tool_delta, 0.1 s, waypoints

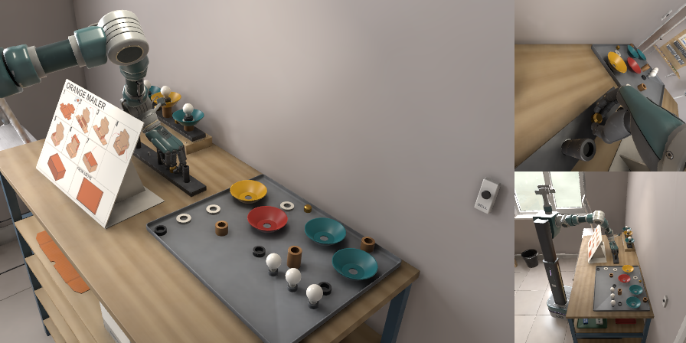R -238 750 1253, -1 100 -1, 91 0 -40, 18, tips 15 31 124, 24 64 125, 6 63 125, -10 40 65, -21 39 58. Base. Camera 787, 2 52 86, 100 -3 0

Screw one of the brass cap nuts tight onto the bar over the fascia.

R502504500500501502485t502513496i499493498m500493497r500501499l500500498 B500500500
